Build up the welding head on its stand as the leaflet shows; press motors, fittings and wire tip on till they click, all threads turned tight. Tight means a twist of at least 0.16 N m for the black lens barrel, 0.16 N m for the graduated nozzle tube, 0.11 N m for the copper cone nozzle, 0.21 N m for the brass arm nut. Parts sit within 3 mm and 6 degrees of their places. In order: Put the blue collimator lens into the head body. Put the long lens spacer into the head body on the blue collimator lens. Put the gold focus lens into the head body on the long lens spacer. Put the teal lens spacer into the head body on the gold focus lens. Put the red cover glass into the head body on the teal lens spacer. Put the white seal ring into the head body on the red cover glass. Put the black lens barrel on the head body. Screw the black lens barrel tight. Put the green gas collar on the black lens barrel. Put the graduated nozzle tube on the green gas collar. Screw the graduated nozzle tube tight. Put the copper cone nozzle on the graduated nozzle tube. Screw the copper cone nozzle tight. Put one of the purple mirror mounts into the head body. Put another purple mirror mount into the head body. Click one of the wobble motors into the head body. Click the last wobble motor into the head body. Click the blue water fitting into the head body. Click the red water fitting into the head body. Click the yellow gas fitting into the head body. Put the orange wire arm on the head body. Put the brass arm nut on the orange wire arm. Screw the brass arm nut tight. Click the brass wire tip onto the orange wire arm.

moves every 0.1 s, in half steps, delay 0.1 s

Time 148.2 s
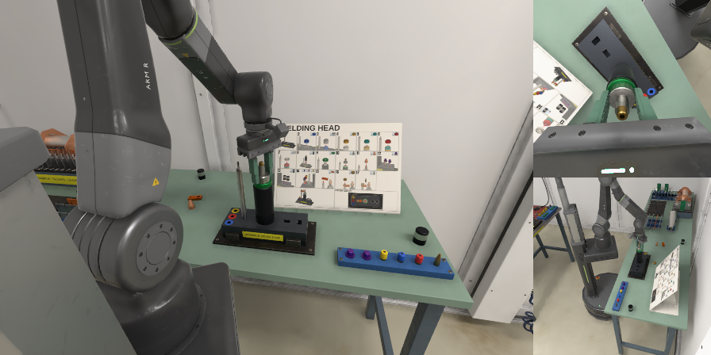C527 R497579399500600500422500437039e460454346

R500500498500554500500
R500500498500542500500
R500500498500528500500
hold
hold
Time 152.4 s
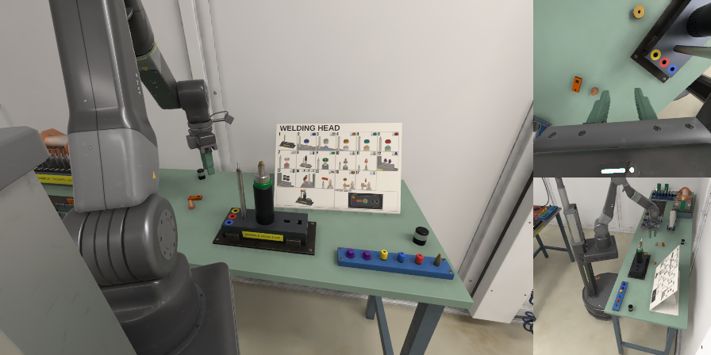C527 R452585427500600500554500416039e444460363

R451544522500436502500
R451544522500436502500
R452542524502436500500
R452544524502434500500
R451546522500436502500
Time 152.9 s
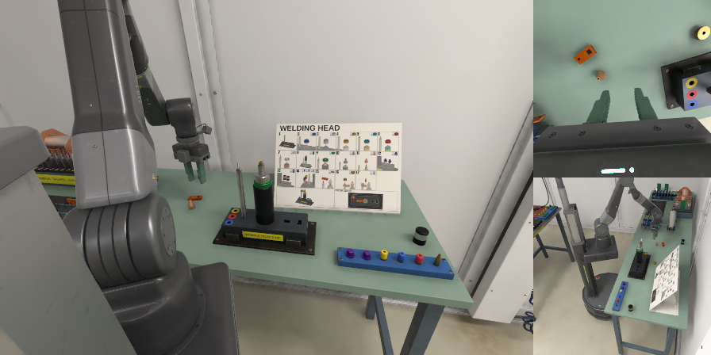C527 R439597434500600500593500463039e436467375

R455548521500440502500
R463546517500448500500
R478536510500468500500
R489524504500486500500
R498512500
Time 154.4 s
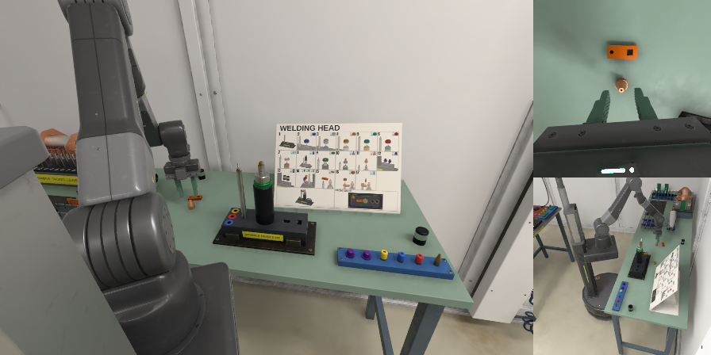C527 R427615440500600500599500514039e427479389

R500544498
R500538498
R502528498
R502518498
hold
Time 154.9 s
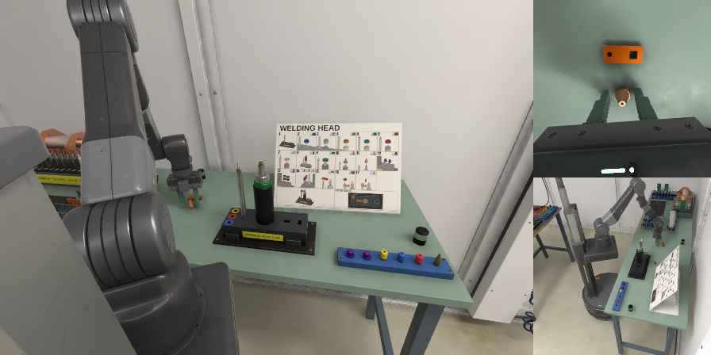C527 R427626439500600500599500514039e424486395

hold
R500498500500500500474
hold
hold
hold
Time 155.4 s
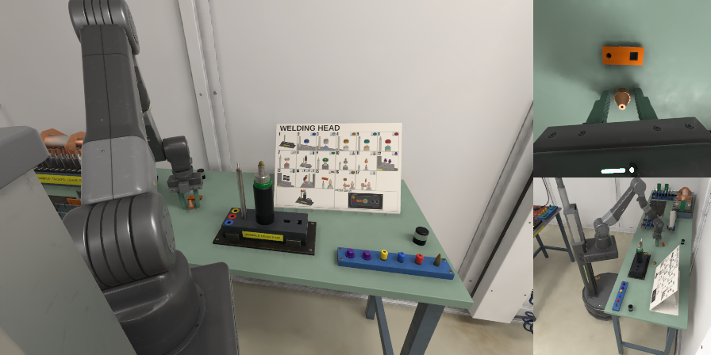C527 R427627440500600500599500514039e424486396

hold
hold
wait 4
R504498497
hold
R502498498
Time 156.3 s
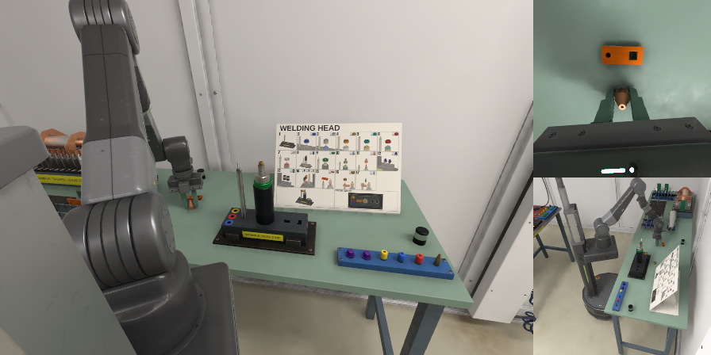C527 R427627439500600500599500514024e424486396

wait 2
R500484498
R503468495500496500500
R520450488500482500500
R539436480500468500500
R554428473500458500500
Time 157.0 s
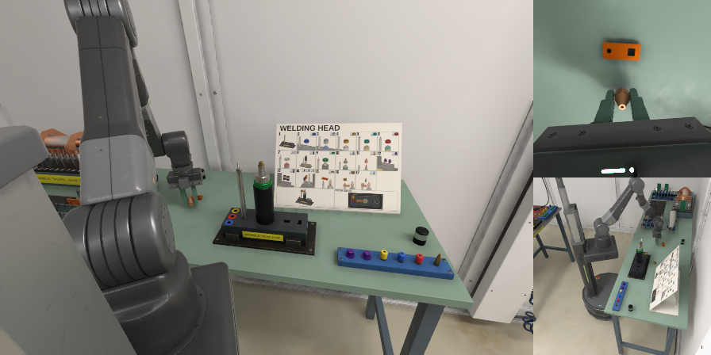C527 R429621438500600500598500521024e427482392

R561424468500450500500
R563422466500446500500
R565422465500444498500
R565422467500444498500
R565422467500444500500
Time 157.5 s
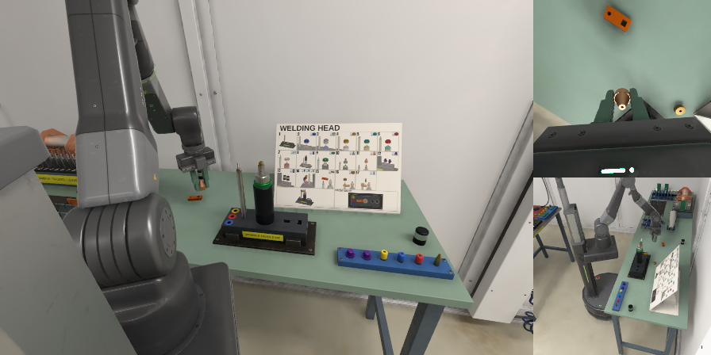C527 R445600430500600500577500563024e439466375

R565422465500444500500
R565422465500444498500
R565422465500442498500
R567424465500442498500
R567426465500442498500
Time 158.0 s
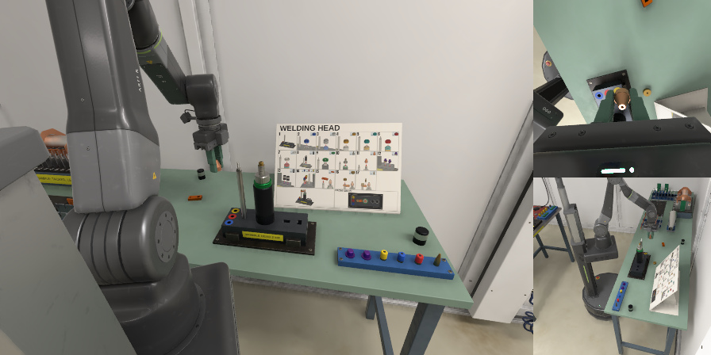C527 R463578420499600501533500594024e449456354

R566428463500442498500
R570434460500440498500
R573444457498436500500
R575466453498436500500
R572486452500440498500
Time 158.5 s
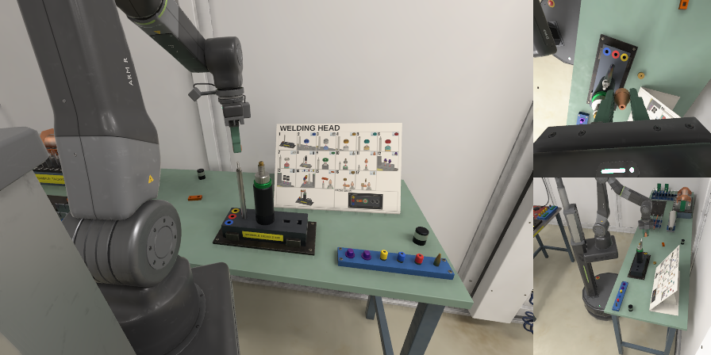C527 R482560409499600500476500597024e453452337

R561508456500448498500
R546526465500460498500
R527530481500478498500
R509524494
R500514500500498500500
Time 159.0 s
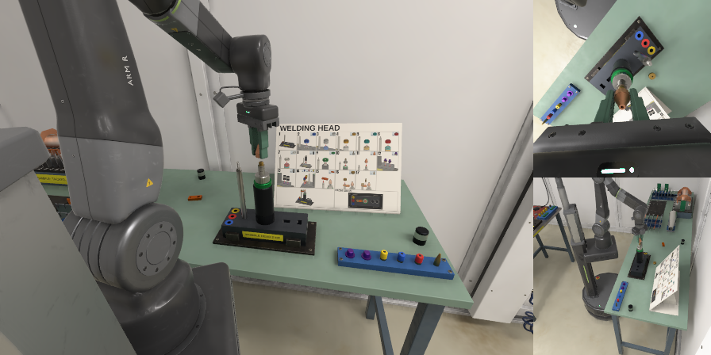C527 R496563398500600500439500579024e455451334

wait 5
R498498500
hold
hold
R498500498
hold
hold
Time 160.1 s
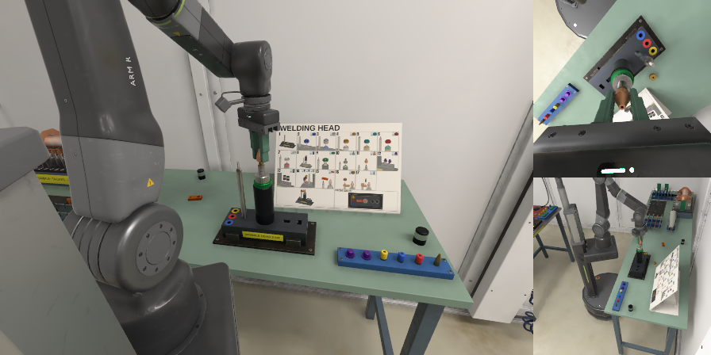C527 R496565398500600500438500578024e456452336

R498502498
R498506498
R498510500
R498510500
R500510498
R500508498
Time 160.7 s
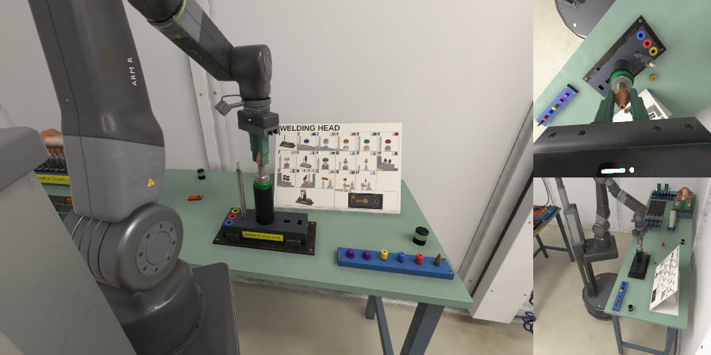C527 R496567399500600500438500578024e456452337

hold
hold
R498504500500524500500
R498504500500552500500
R498504500500580500500
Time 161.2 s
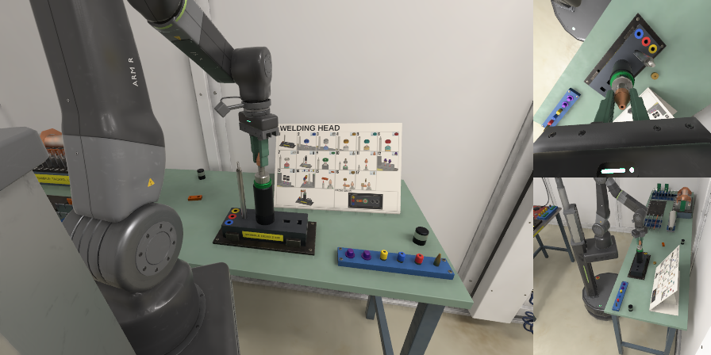C527 R496567398500600500448500586024e456452337

R498504500500600500500
R498504500500608500500
R500504500500610500500
R500504498500610500500
R500504498500610500500
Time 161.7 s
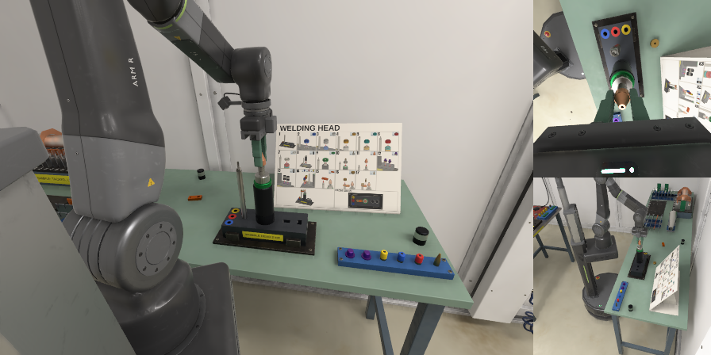C527 R496567399500600500540500592024e456452337

R500504498500610500500
R500504498500610500500
R500504498500610500500
R498504498500610500500
R498504498500610500500
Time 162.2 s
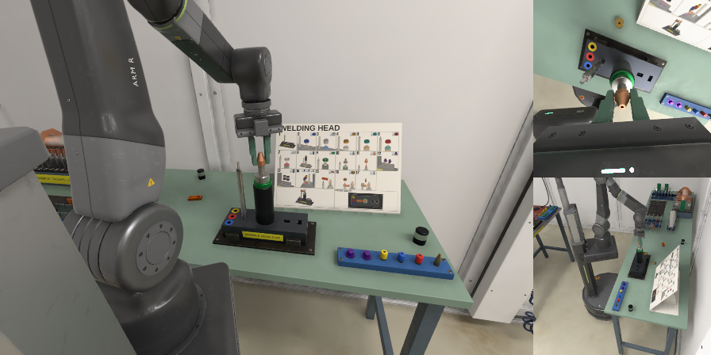C527 R496567399500600500599500512024e456452338

R498504498500610502500
R498504498500612502500
R498504498500612500500
R498504498500610500500
R498504498500610502500
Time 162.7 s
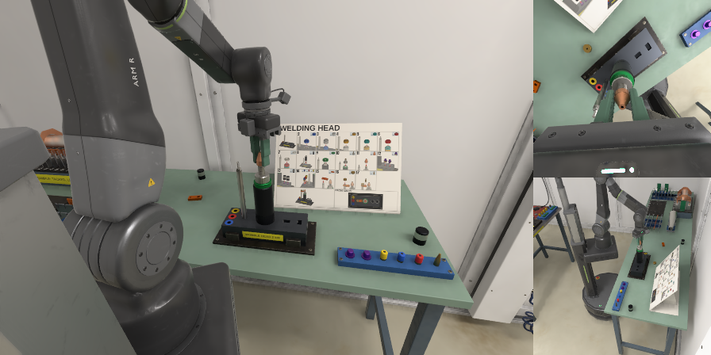C527 R497567399501600500560500420024e456452338

R498504498500610502500
R498504498500610500500
R498504498500610500500
R498504498500610502500
R496504499500610500500
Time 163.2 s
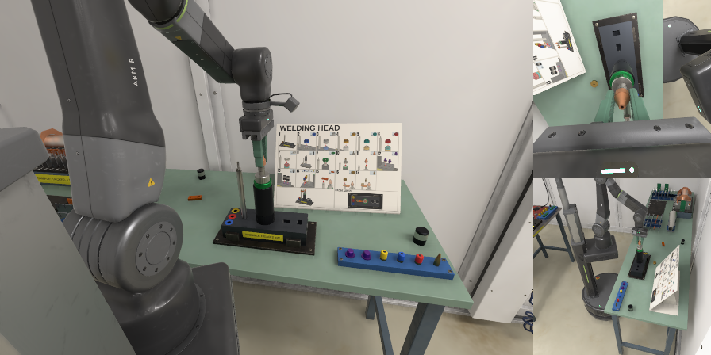C527 R497567398500600500461500408024e456452338

R496504499500610500500
R498504498500610500500
R498504498500608500500
R498504500500590500500
R498504500500570500500
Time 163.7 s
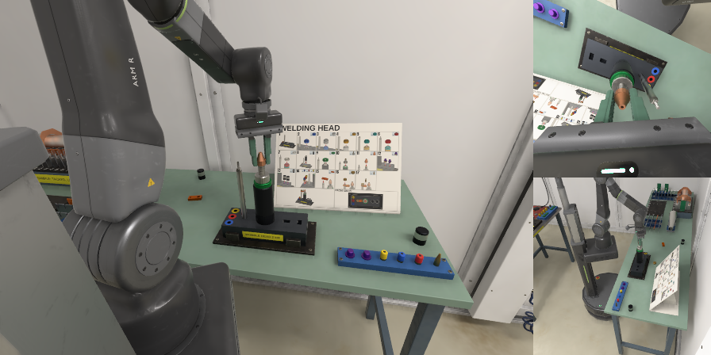C527 R497568398500600500401500485024e456452338

R498504500500546500500
R498504500500526500500
R498504500500514500500
hold
hold
